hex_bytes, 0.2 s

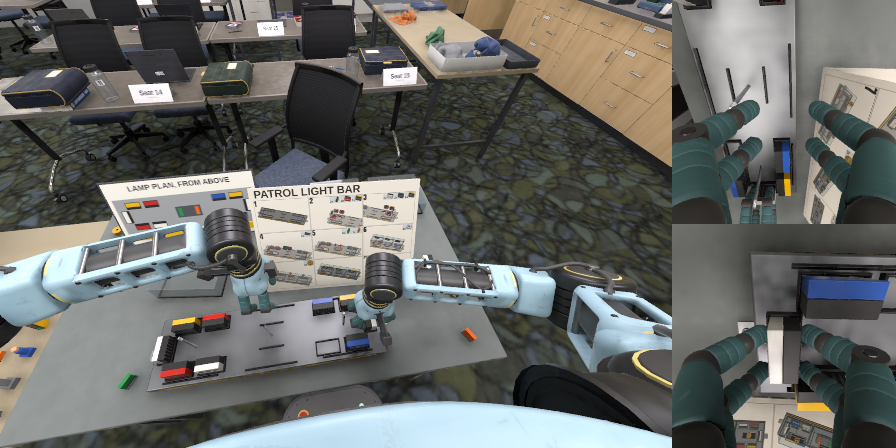R 83 629 192, -1 100 -1, -98 -1 -18, 23, tips 19 -19 131, 19 20 131, -19 19 131, -19 -20 131. L -162 532 213, 0 100 0, -9 0 100, 39, tips 19 28 131, 19 -28 131, -19 -28 131, -19 28 131. Base. Camera 1532, 0 79 61, 100 0 0

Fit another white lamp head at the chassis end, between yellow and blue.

7F87F57A2800800800B9C8007C28078008408058008418058007C0805800800800800800800A62800800800800800800800800800800800800800800800
